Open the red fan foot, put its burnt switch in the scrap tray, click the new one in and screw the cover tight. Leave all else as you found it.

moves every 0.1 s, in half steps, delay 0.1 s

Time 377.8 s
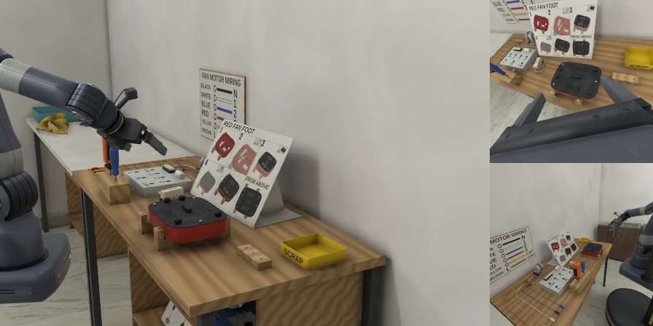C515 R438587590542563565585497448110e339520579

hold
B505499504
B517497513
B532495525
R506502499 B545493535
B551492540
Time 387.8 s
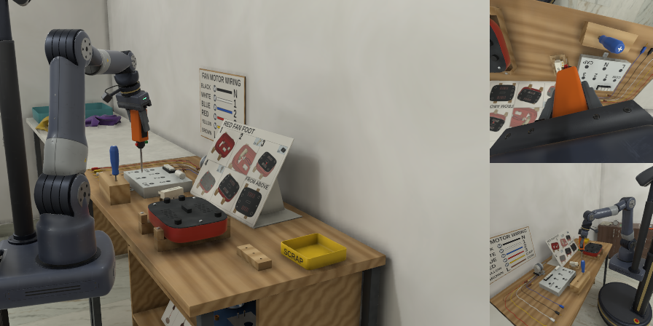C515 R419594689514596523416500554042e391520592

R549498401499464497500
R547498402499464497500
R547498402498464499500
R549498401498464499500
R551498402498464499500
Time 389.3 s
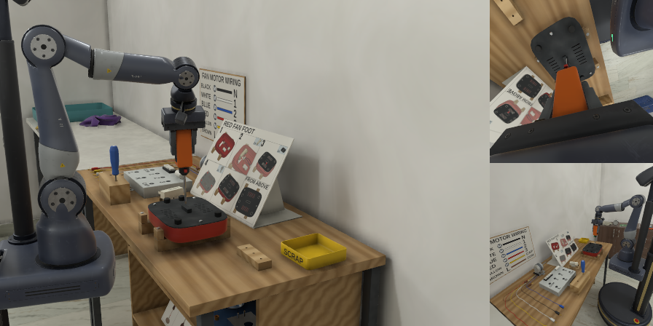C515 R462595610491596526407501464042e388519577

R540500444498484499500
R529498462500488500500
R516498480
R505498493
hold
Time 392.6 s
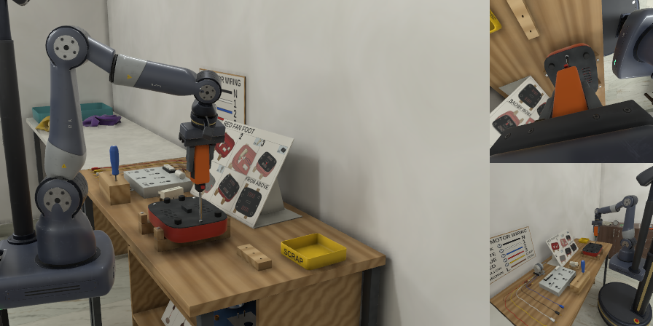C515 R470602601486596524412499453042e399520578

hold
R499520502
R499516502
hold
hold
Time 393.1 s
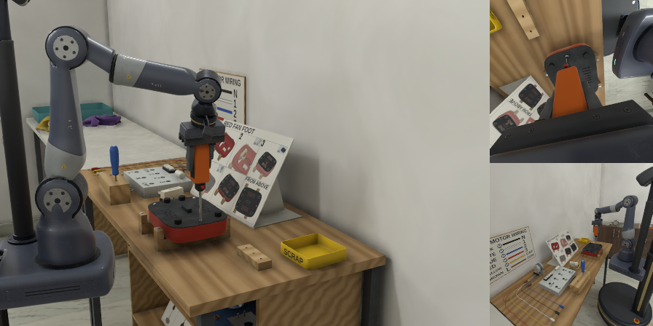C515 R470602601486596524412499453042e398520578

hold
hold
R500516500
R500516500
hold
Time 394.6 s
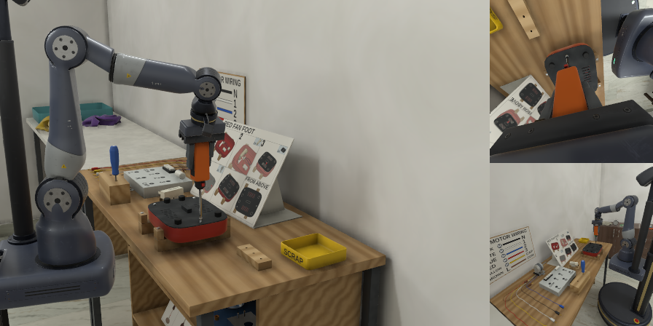C515 R470601601486596524412499453042e398520578

hold
R499516502
R499514502
hold
hold
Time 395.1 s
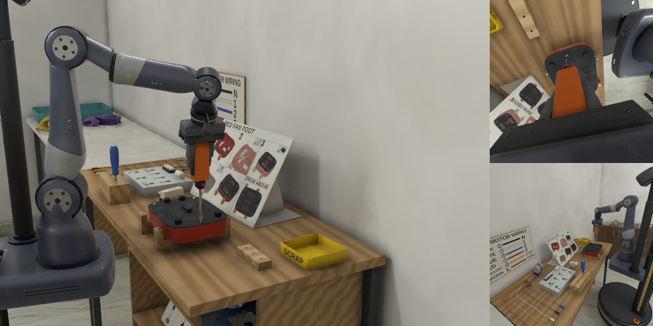C515 R470601601486596523412499453042e398520578

R499494504
R496478511
R491470537
R486478563
R482490583
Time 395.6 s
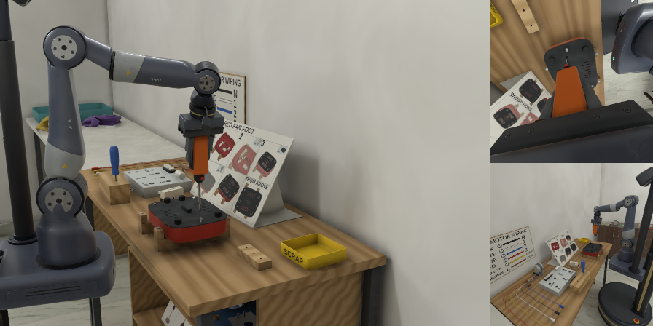C515 R469596609486596523412499453042e396520579

R480498591502500501500
R479500592
R480502595
R481502593
R480500591
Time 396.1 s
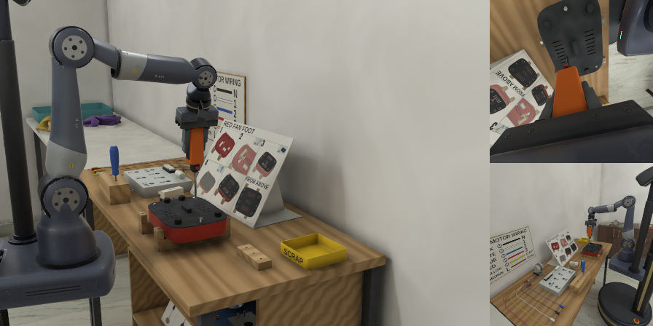C515 R464597635486596523412498453042e399520583

R482500579
R486500567
R490500550
R493498536
R496498518
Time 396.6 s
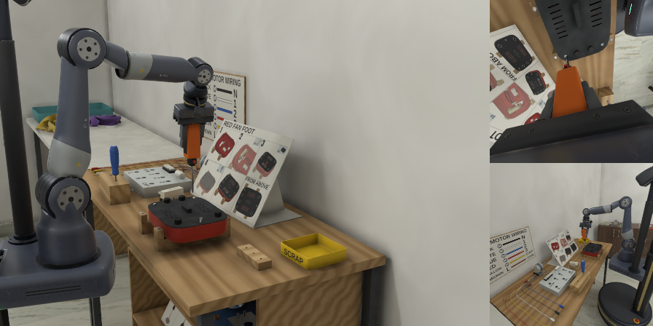C515 R461598652486596523412499453042e402521589

hold
hold
hold
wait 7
R504510495
R507520494
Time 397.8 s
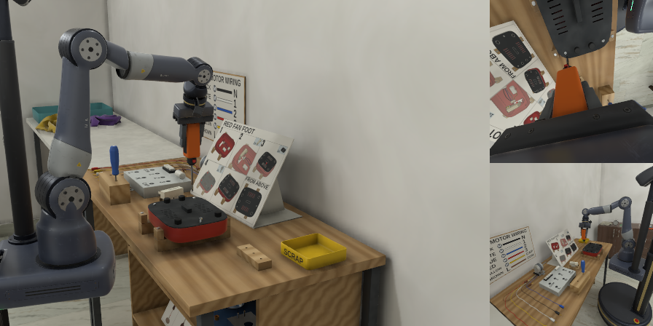C515 R461599652486596523412499453042e403522589

R507522494
R501520496
R499516497
R498514499
R500518500
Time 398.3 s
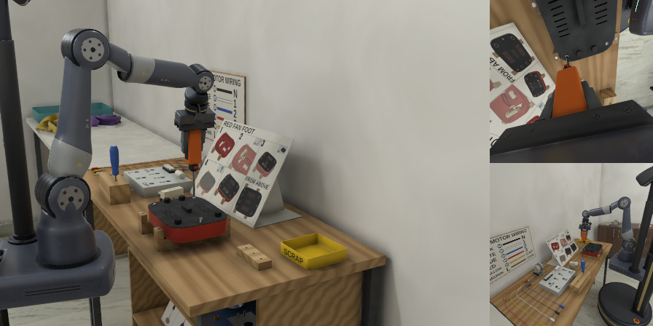C515 R462602652486596524412499453042e404522590

R500520500
hold
hold
R500518500
R500516500
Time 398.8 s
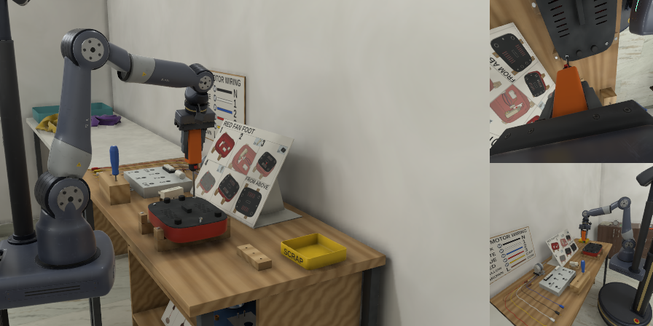C515 R462602652486596524412499453042e404522590

hold
hold
hold
hold
R500516500
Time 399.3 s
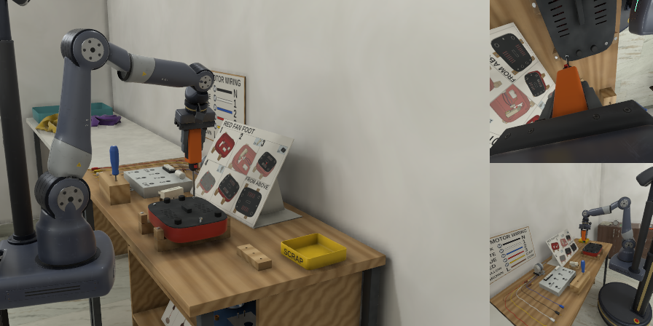C515 R462602652486596524412499453042e404522590

R500516500
R498516499
R498516499
R500516500
R500516500
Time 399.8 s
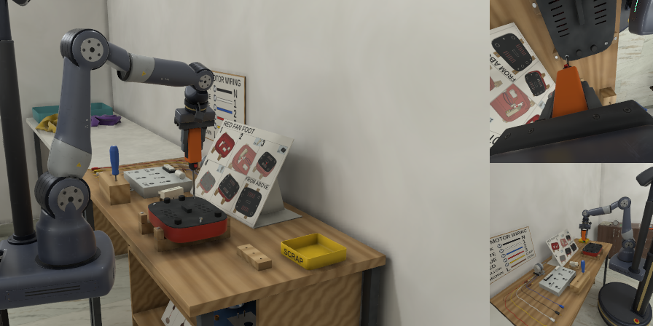C515 R462601652486596524412499453042e404522590

R500516500
hold
hold
hold
R498518499
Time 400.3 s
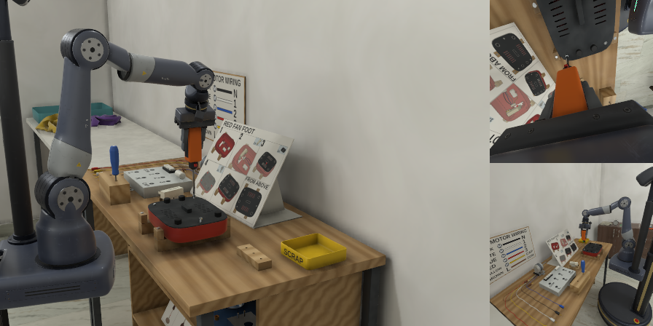C515 R462601652486596524412499453042e404522590

hold
hold
R500518500
R500516500
R500514500
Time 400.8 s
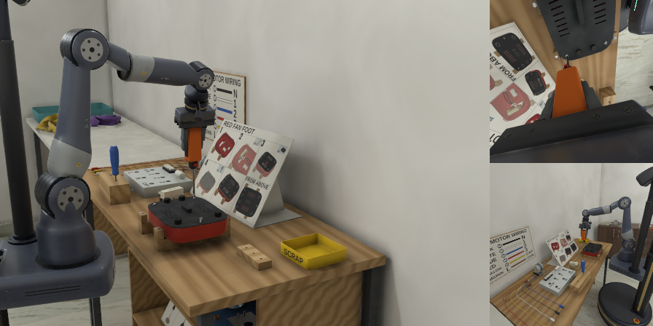C515 R462600652486596524412499453042e404522590

hold
R498514499
hold
hold
R496500499
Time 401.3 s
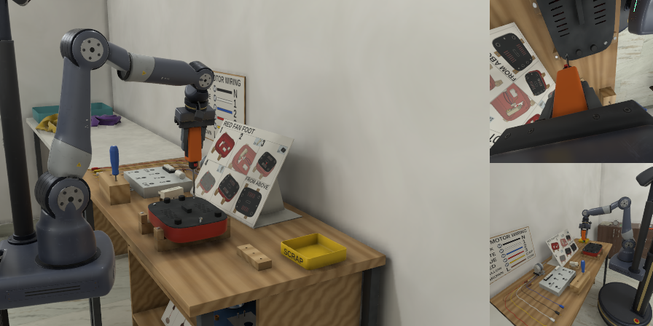C515 R462600652486596524412499453042e404522590

R493480495
R472472483
R446476467
R426488458
R417498453
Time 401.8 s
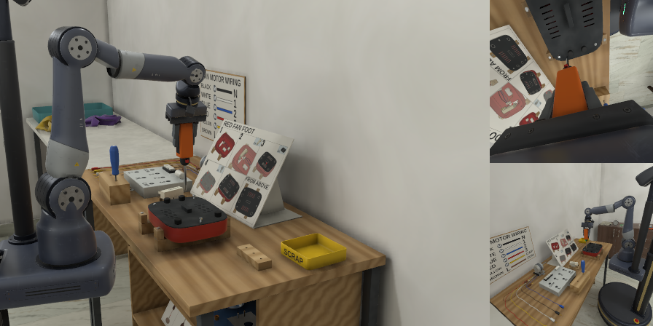C515 R451596646486596524412499453042e393520582

R423502455502498501500
R433502461
R447502470
R460502477
R478500485
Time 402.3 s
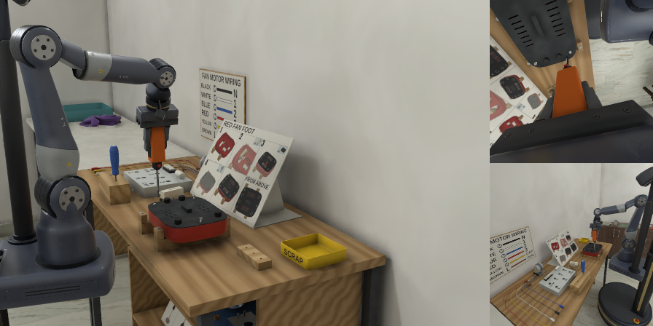C515 R434597637486596524412499452042e379520571

hold
hold
hold
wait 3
R501512498
R501524498
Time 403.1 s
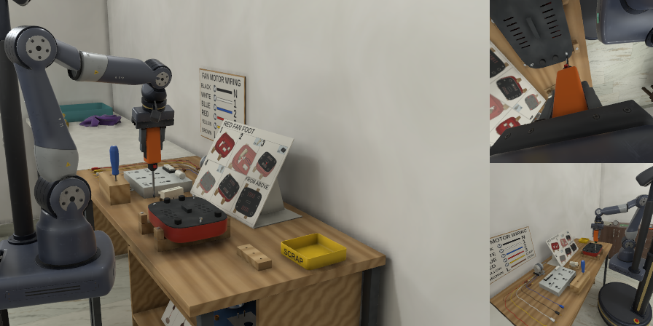C515 R433598637486596524412499452042e379520570

R501524498
R501520498
R501516498
R500516500
R500518500
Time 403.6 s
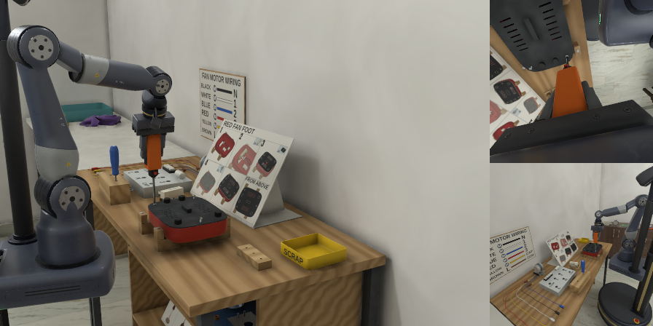C515 R433602637486596524412499452042e380519571

R500522500
R500522500500500500500
hold
hold
R500520500
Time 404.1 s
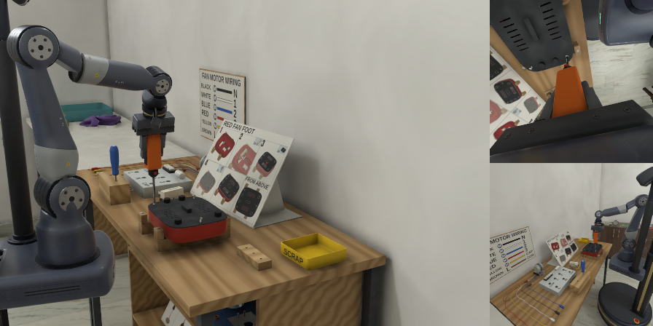C515 R434602637486596524412499452042e380520571

R500516500
hold
hold
hold
R500516500
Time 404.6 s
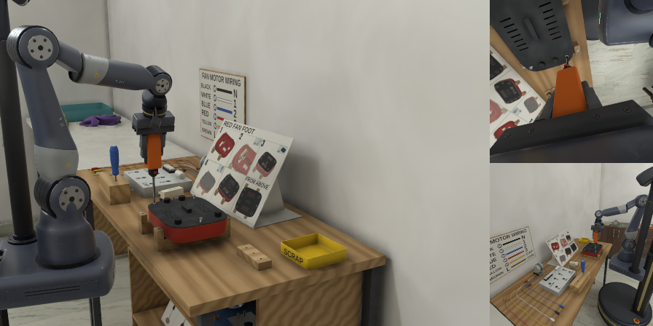C515 R434602637486596524412499452042e379520571

hold
R498516499
R500516500
R500516500
hold
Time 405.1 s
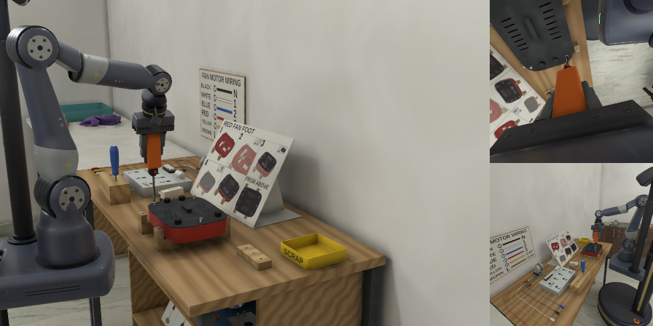C515 R434601637486596524412499452042e379520571

hold
hold
R500518500
hold
hold
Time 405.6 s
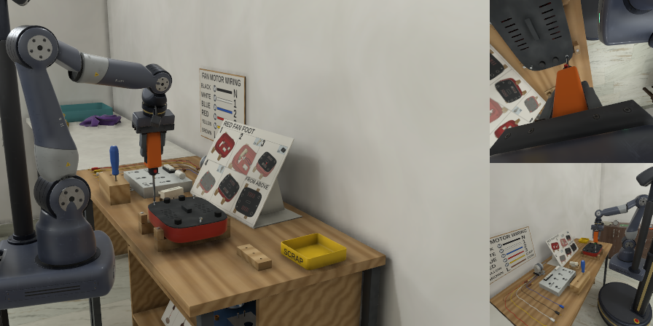C515 R434601637486596524412499452042e379520571

R500518500
R500516500
hold
hold
R498516499
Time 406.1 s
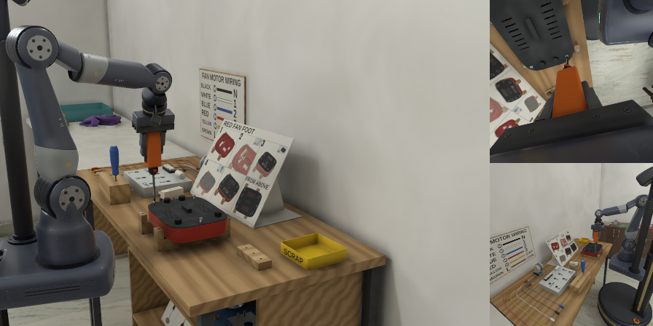C515 R434600637486596525412499452042e379520571

R500514500
R500514500
hold
hold
R497494503500504500500
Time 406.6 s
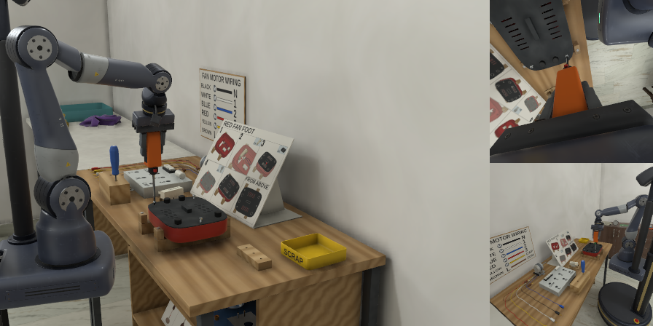C515 R434600637486596524412499452042e379520571

R491474512500508500500
R477468539500516500500
R464476563502526501500
R457488578502532501500
R456494584501534503500
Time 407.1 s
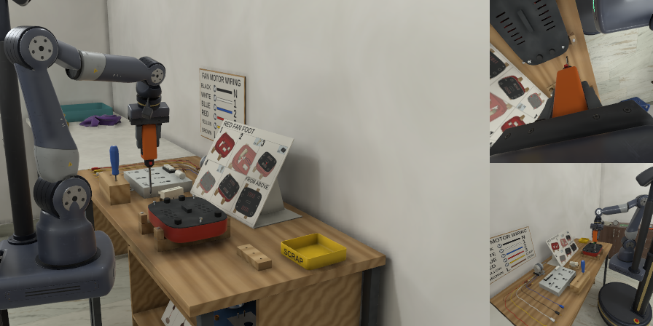C515 R428596647491596526406500466042e380520569

R458498585501534503500
R463498582502536501500
R467496578502536501500
R472496575502536501500
R478498573502536501500
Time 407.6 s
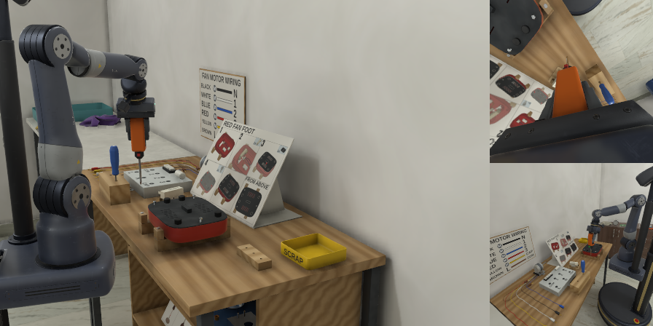C515 R419596668498596527400500496042e386519576

R479498573502536501500
R482496572502536501500
R485496571502536501500
R488498568501534503500
R488498568501534503500
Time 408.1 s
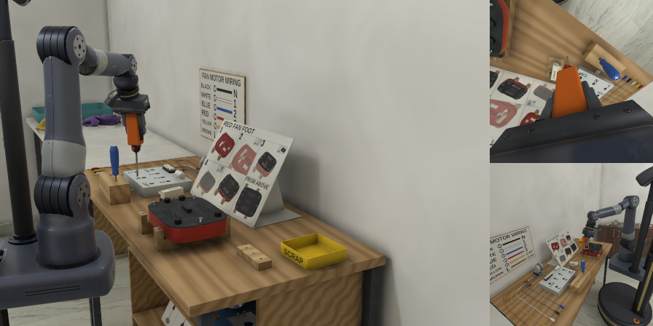C515 R413596690509596527406499533042e390521595

R485496571500536500500
R483496570500536500500
R478498571502536501500
R473498569502536501500
R462498569500536500500
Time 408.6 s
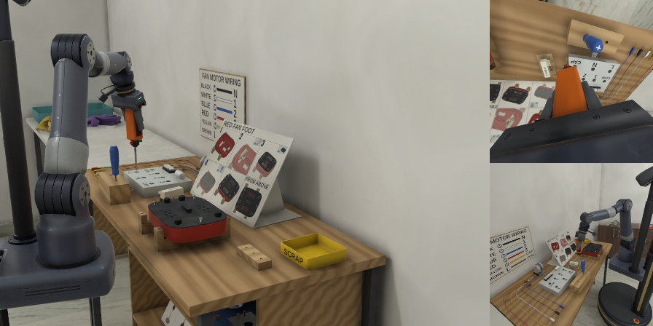C515 R409596710517596522422499563042e390528615

R451500565500534500500
R436504558502534501500
R427508548502534501500
R426512535502530501500
R432516522500526500500
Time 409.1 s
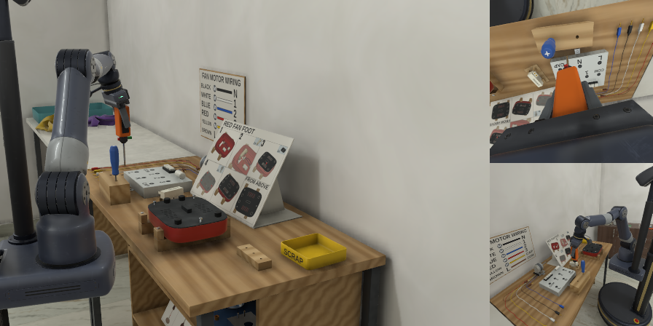C515 R392597727523596515447499585042e382539634

R450518507500520500500
R468520501500514500500
R486512497
hold
R501496498501500503500
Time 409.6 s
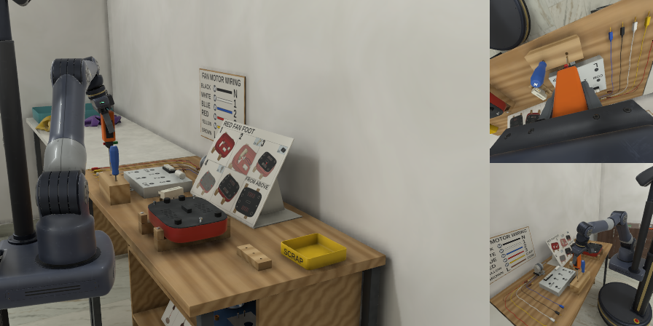C515 R382602729526596512459500591042e378543637

hold
hold
hold
hold
R499506496
R498516495
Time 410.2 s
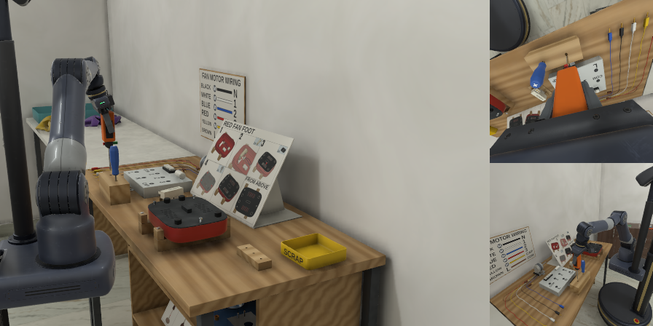C515 R382602729524596512459499591042e379542637

R499518497
R501516498
R501518498
R501518498
R501526498
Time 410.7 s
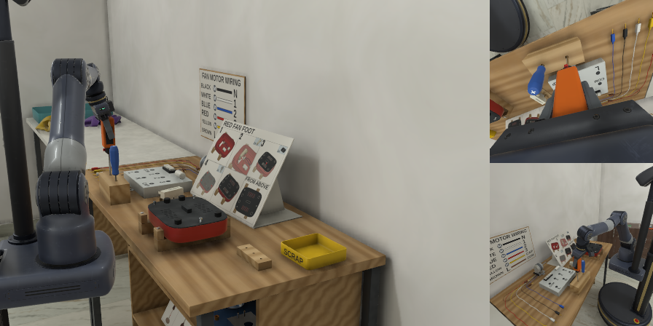C515 R382609729525596512459499591042e378543638

R499536497
R499542497
R499542497
R501532498
R501522498
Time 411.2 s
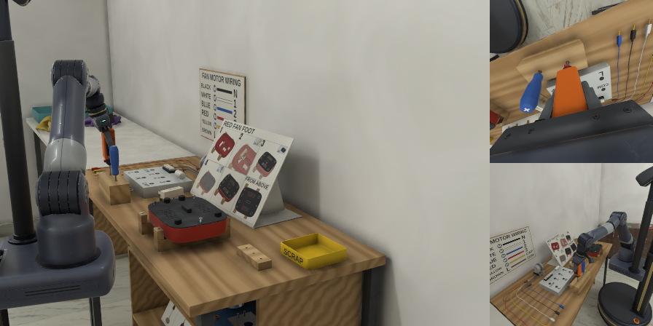C515 R382619729525596512459499591042e378544639

R501514498
R501508498500500500522
R501504498
hold
hold
hold
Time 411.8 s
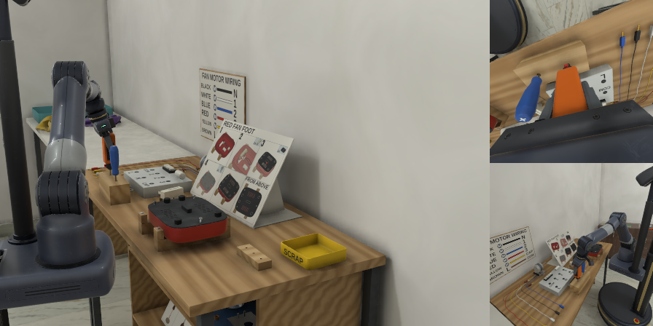C515 R382622729525596512459499591042e378545640

hold
hold
hold
hold
hold
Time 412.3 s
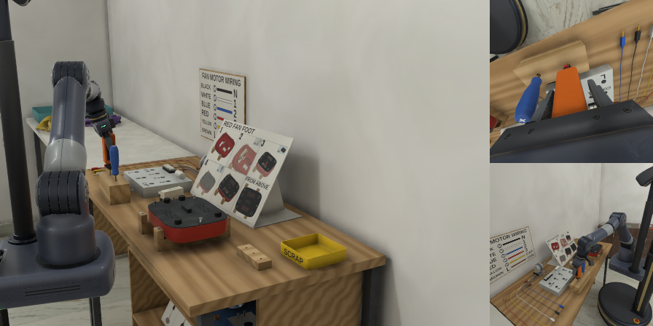C515 R382623729525596512459499591064e378545640

hold
R499476497
R499452497
R501428498
R505416493
R518418475493490502500
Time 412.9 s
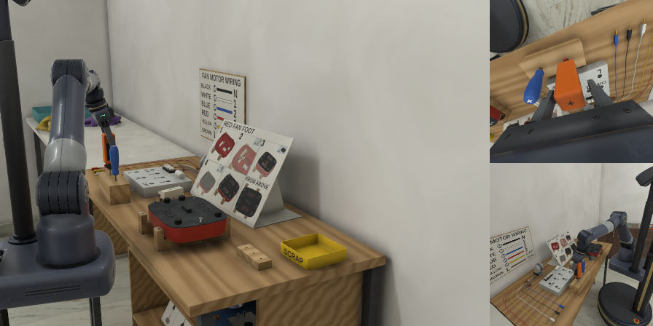C515 R382611729525596512458499591064e378543638

R532430454486480503476
R548462432481476506500
R560490418481472506500
R563506415478470507500
R560510418478472507500
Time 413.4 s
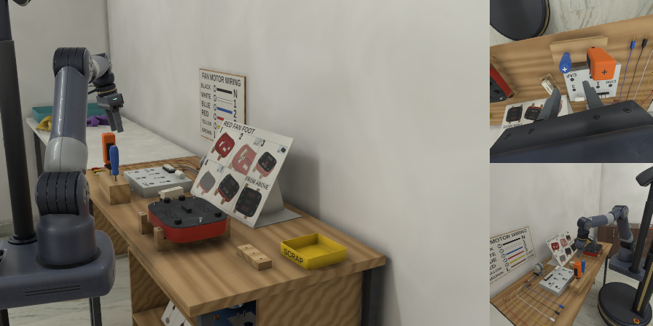C515 R394600713519598503440509580041e384535628

R557514421478472507500
R554514422479470505500
R553514426477470504500
R551512429477470504500
R551514431476470506500
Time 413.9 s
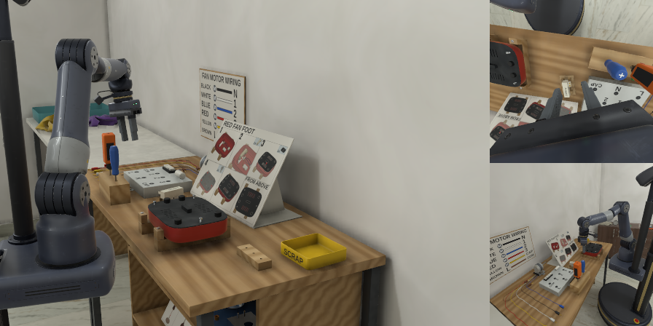C515 R410604690513598486418519554040e391528616

R549514431478470507500
R547514434479470505500
R547514434479470505500
R549514435479472505500
R550516433477470504500
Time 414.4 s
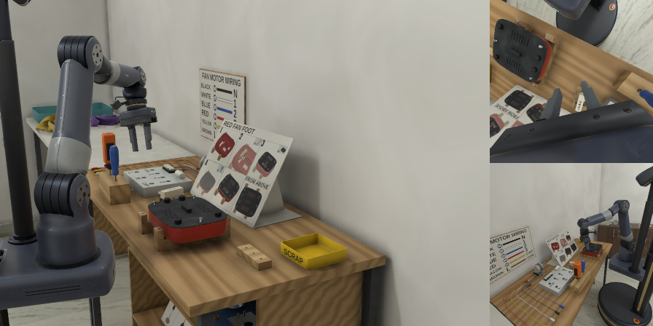C515 R423608672513594470406521525040e395526611

R550516433477470504500
R549516435478470507500
R553518432478470507500
R553520430479470505500
R554520428479470505500
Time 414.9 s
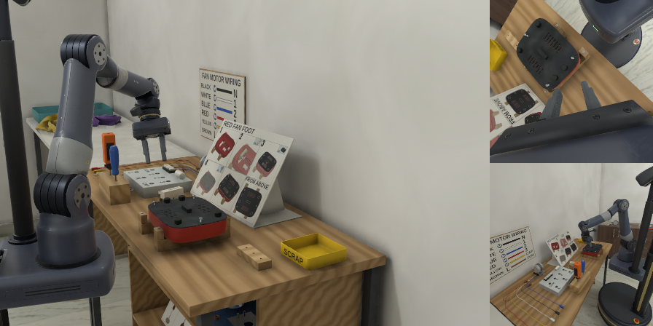C515 R437613653518588456402517493040e398525608

R557524425477470504500
R559528426479472505500
R560534422479470505500
R560540422479470505500
R557548425480472503500
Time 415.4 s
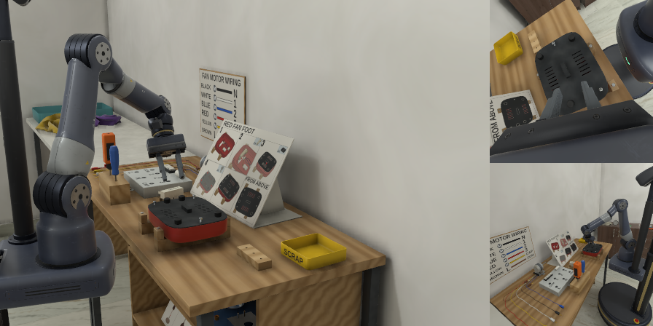C515 R452622633527579445407506463040e402525605

R547552436484478503500
R534552453491486501500
R522544468496492501500
R511532481
R503518491
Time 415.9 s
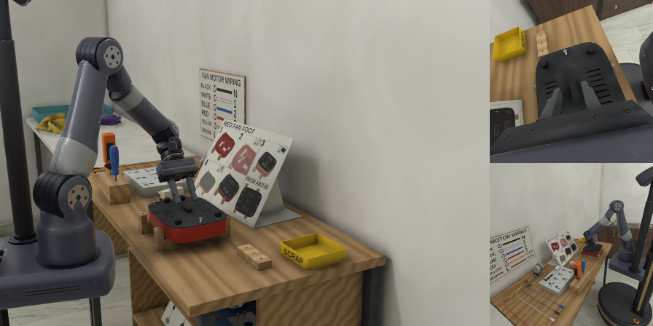C515 R461634621532575442412500452040e409528608

hold
R501500498
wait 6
R497506497497502501500
R495510496497502501460
R496508499497502501500
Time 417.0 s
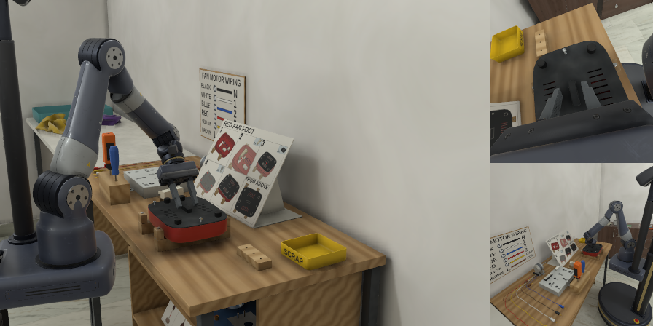C515 R460636620531574441412499453040e410528610

R499504497
R501502498500500500500
hold
hold
hold
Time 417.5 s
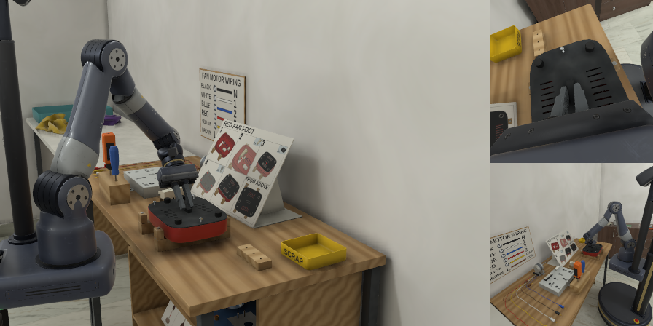C515 R460637620531574440412498453013e410529611

hold
R499492497
R499488497
R499486497
R500486500
R500488500
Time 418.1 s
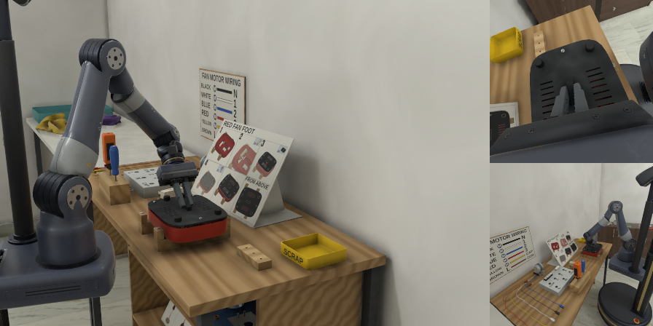C515 R460635620531574440412498453013e409528609

R499490497
R499492497
R501494498
R500494500
R499494497
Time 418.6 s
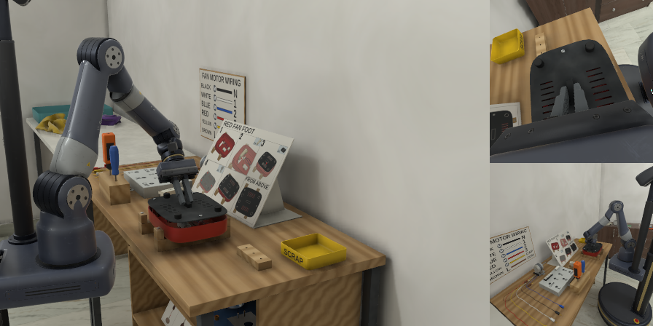C515 R460633620531574440412498453013e408527608

R499492497
R501488498
R500486500
R499484497
hold
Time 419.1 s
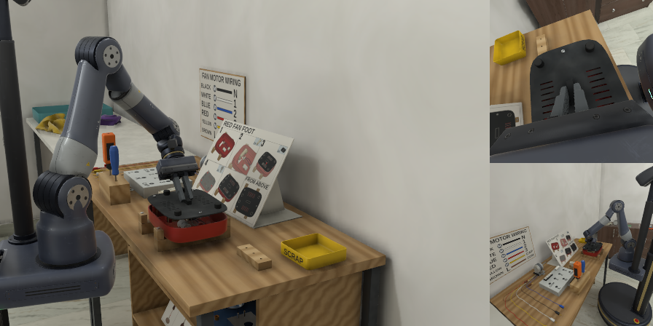C515 R460630620531574440412498453013e407526606

hold
hold
R503486486
R507476469
R514478443
R520488422
